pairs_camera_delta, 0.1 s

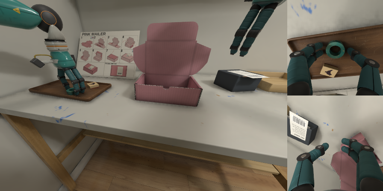R 291 -140 281, 3 77 63, -79 41 -46, 32, tips 0 -25 146, 12 24 146, -12 24 146. L -299 -27 406, 0 89 46, -89 -21 40, 63, tips 0 41 146, 12 -39 147, -12 -40 146. Base. Head 12 28. Camera 987, 0 -88 -47

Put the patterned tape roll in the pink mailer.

R: position x=+0 y=+0 z=+0 grip=+1 thumb thumb_x=+0 thumb_y=+0 thumb_z=+0 index index_x=+0 index_y=+0 index_z=+0 middle middle_x=+0 middle_y=+0 middle_z=+0 | L: position x=+0 y=+0 z=+0 rotation rx=+0.1 ry=+0.0 rz=+0.0 grip=-5 thumb thumb_x=+0 thumb_y=-4 thumb_z=+0 index index_x=+0 index_y=+4 index_z=+0 middle middle_x=+0 middle_y=+4 middle_z=+0 | base forward=+0 left=+0 turn_left=+0.0
